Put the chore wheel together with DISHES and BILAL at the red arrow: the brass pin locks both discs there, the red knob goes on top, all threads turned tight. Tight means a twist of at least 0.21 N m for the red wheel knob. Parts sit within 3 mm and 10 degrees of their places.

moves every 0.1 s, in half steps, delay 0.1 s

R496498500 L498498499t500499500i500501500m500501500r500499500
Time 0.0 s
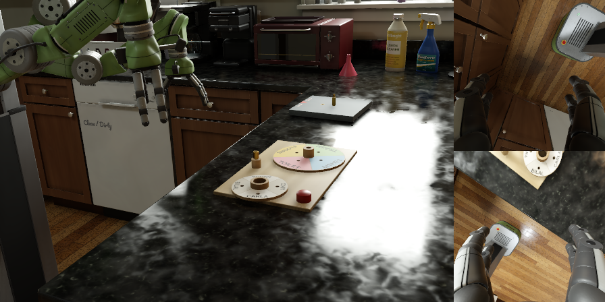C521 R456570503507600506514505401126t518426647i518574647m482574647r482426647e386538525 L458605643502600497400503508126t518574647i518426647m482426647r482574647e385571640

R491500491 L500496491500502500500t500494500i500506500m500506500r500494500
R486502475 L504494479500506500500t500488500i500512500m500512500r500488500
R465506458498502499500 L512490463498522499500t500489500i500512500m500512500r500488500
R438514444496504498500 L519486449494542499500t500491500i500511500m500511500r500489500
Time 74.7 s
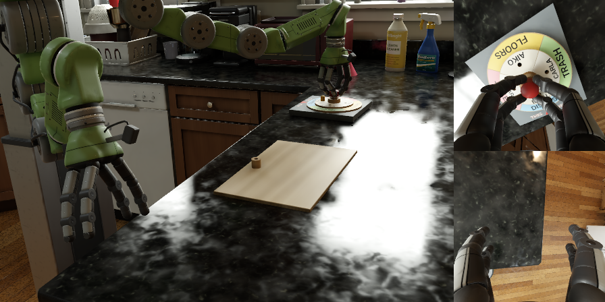C521 R447593422518593467463476410126t518426647i518574647m482574647r482426647e405582495 L584605652500600500404500472004t519511646i518490645m482491645r482511645e512556629

L496494498501612498500t499481489i500528483m500527484r500470483
L496492500501612498500t499481490i500528483m500527484r500471483
L496492500500612500500t499482490m500526484r500472483
L496492500500614500500
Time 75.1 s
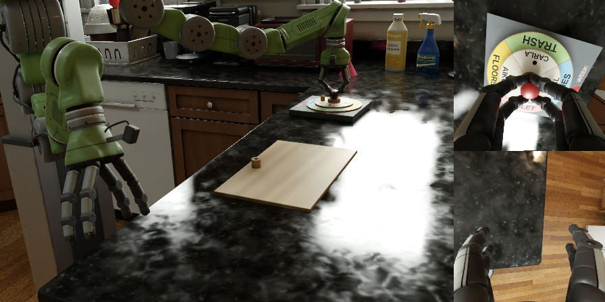C521 R447593422518593467463476410126t518426647i518574647m482574647r482426647e405582495 L585605652500600500410500543001t520508644i518491645m482493644r482510645e512556628

L496494500500614500500
L496494500500612500500t498485491i500527484m500525485r500473484
L496494500500612500500t498488493i500526485m500524486r500474485
L497494501501612498500t498490494i500524486m500523487r500475486
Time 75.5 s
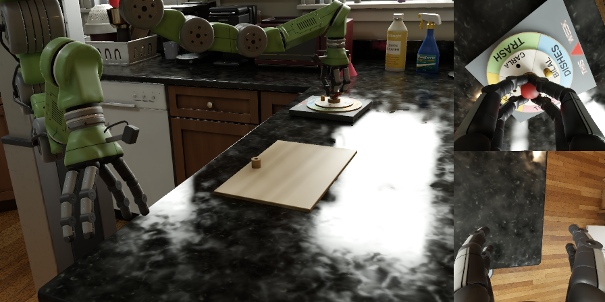C521 R447593421518593467463476410126t518426647i518574647m482574647r482426647e405582495 L584605652500600500471500596000t521504643i518491645m482493644r482510645e512555628

L496494503501612498500i500524487m500522488r500476487
L496494503500614500500t498491495i500523487m500521488
L498494504500614500500r500477487
L499494502500612500500i500522488r500477488
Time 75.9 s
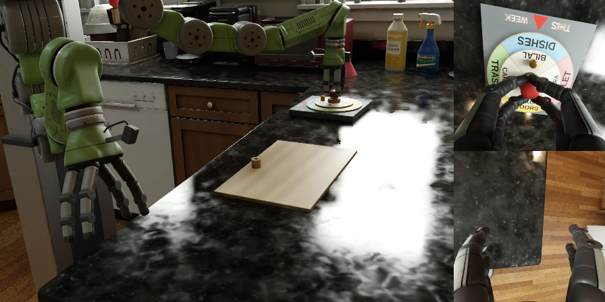C521 R447593421518593467463476410126t518426647i518574647m482574647r482426647e405582495 L584605652500600499552501586000t521504642i518491645m482493644r482510645e511553628

L499494502501612498500
L499494502501614498500
L499494502501614498500t498492495m500520488r500478488
L499494502501612498500
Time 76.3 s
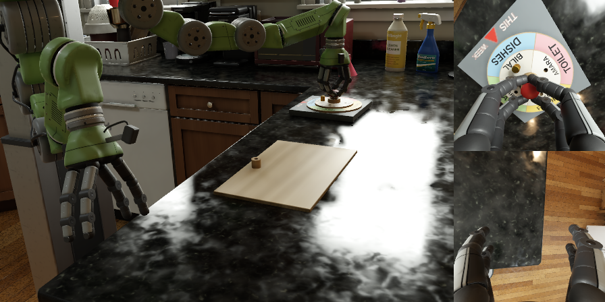C521 R447593421518593467463476410126t518426647i518574647m482574647r482426647e405582495 L584605652500600499598500519000t521504642i518491645m482493644r482510645e511551628

L500494500501612498500t498492496m500520489
L500494500501614498500
L500494500501614498500
L500494500501612498500
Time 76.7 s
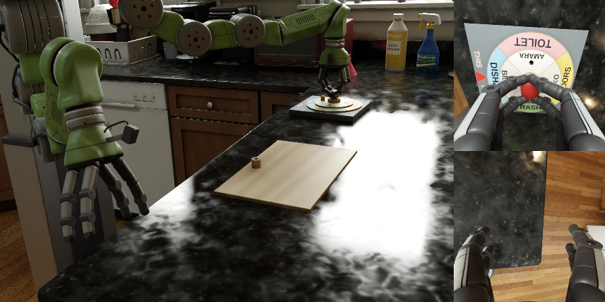C521 R447593422518593467463476410126t518426647i518574647m482574647r482426647e405582495 L584605652500600500580500440000t521502642i518492645m482493644r482510645e511547628

L501494498501612498500t498496497i500521489m500519489r500478489
L501494498500612500500t498496498i500519490m500518490r500480490
L499494497500604500500t498497498m500517491
L499496497499590497500i500518490m500516491r500481490
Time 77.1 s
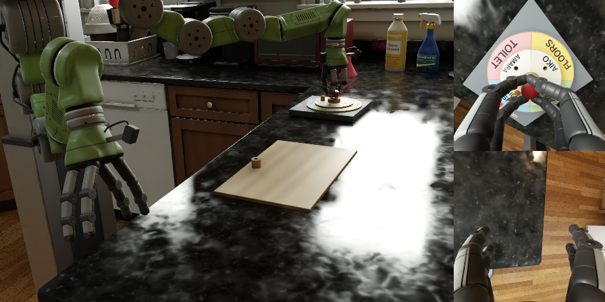C521 R447593422518593467463476410126t518426647i518574647m482574647r482426647e405582495 L584605652499600500511500401000t521502641i518492645m482493644r482510645e511543628

L497496496499554497500i500517491r500481491
L497494496501520498500
Li500518490m500517491r500480490
hold
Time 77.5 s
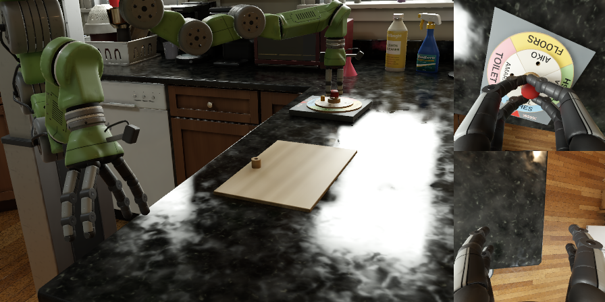C521 R447593422518593467463476410126t518426647i518574647m482574647r482426647e405582495 L584605652500600500477500403000t521502641i518492644m482493644r482511645e511541628

hold
Lt498501500i500512494m500511494r500486493
Lt498510504i500499500m500498500r500498499e502506501
L497492496t498516505i500491502m500490502r500507501
L497492496498492499500t498517505i500489502m500489502r500507501
L496494494498460499500t497516504i500489502m500489502r500507501
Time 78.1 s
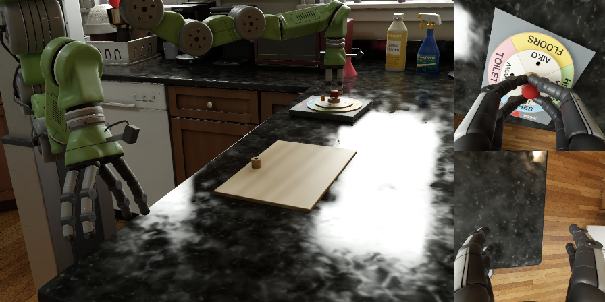C521 R447593422518593467463475410126t518426647i518574647m482574647r482426647e405582495 L584605652500600500478500402007t520511644i518488646m482487645r482515646e511541628

L495496497500426500500i500495501m500495501r500505501
L496500500500402500500t499500500i500499500m500499500r500501500
L497500501500392500500
L496500498499388502500
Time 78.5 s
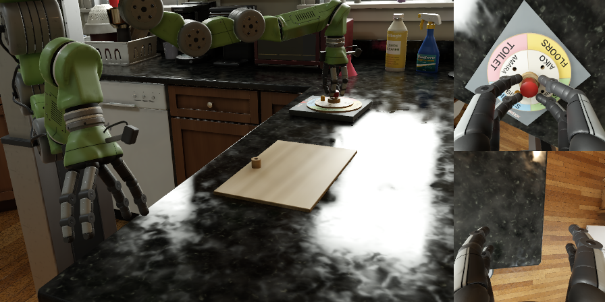C521 R447593421518593467463476410126t518426647i518574647m482574647r482426647e405582495 L584604652500600500524500403025t518521647i518481647m482481647r482520647e511544628

L496498498499388502500r500499500
L496498498500388500500
L496498498502388501500
L496498498500388500500
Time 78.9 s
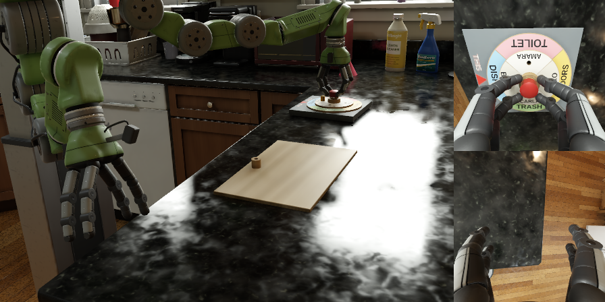C521 R447593422518593467463476410126t518426647i518574647m482574647r482426647e405582495 L584604652500600499588500453022t518519647i518481647m482481646r482519646e511548628

L498496499500388500500
L496498500500388500500
L496498500500388500500
L496498498500386500500
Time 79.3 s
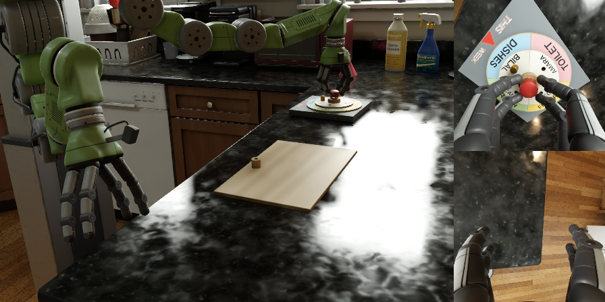C521 R447593422518593467463476410126t518426647i518574647m482574647r482426647e405582495 L584605652500600500594500533022t518519647i518481647m482481646r482519646e511552628

L498496499499388502500
L496496498499388502500
L496498498500388500500
L496498498500388500500
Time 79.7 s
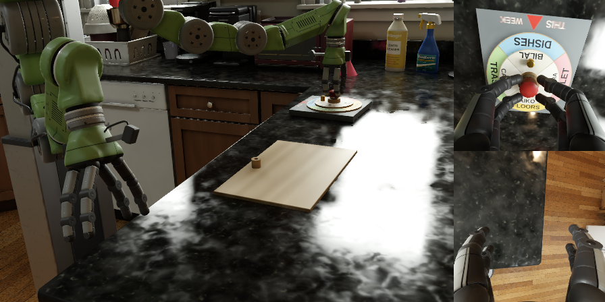C521 R447593422518593467463476410126t518426647i518574647m482574647r482426647e405582495 L584604652500600499539501592022t518519647i518481647m482481646r482519646e512553629

L496496498500388500500
L496496500500388500500
L496498500500388500500
L498498499500386500500
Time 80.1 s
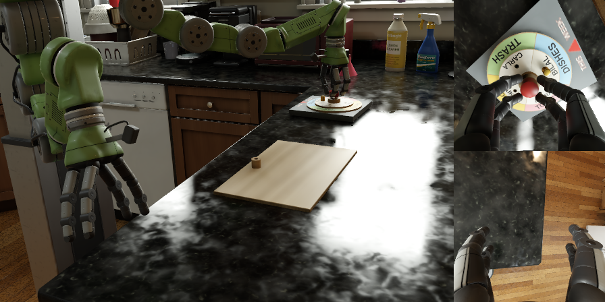C521 R447593422518593467463476410126t518426647i518574647m482574647r482426647e405582495 L584605652500600500448500586022t518519647i518481647m482481646r482519646e512556629

L498498499500388500500
L496498498499388502500
L496496498500388500500
L496496498500388500500
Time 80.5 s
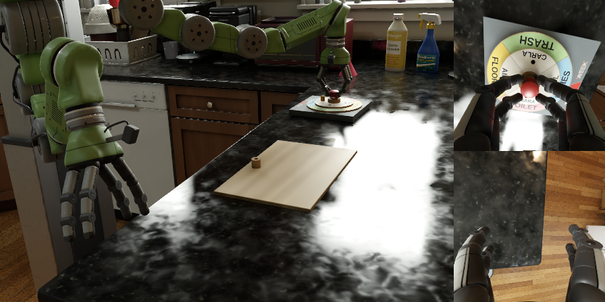C521 R447593422518593467463476410126t518426647i518574647m482574647r482426647e405582495 L585605652500600500402500519022t518519647i518481647m482481646r482519646e512556629

L496498500500388500500
L497496501500396500500
L496498498500410500500
L496498498501446498500
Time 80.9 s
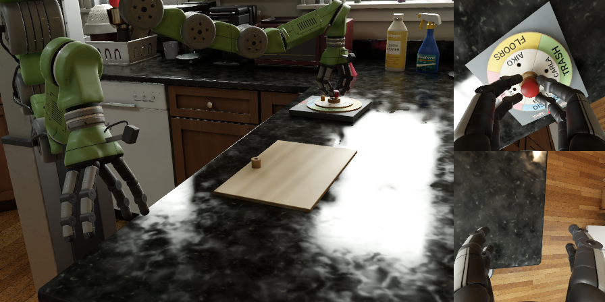C521 R447593422518593467463476410126t518426647i518574647m482574647r482426647e405582495 L584605652500600500413499451022t518519647i518481647m482481646r482519646e512556629

hold
L496498498500498500500
hold
hold
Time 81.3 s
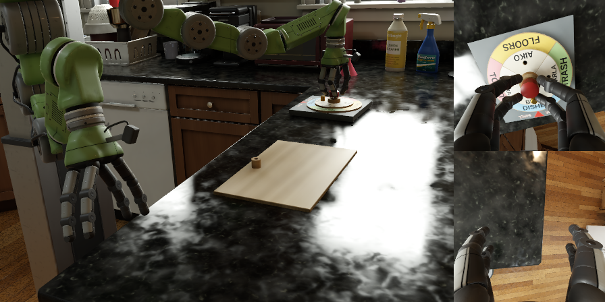C521 R447593422518593467463476410126t518426647i518574647m482574647r482426647e405582495 L584605652500600500427500432022t518519647i518481647m482481646r482519646e512556629

Lt500497500i500503500m500502500r500498500
Lt500495500i500505500m500505500r500495500
Lt500495500
L496496500500506500500t500495500i500505500m500505500r500495500
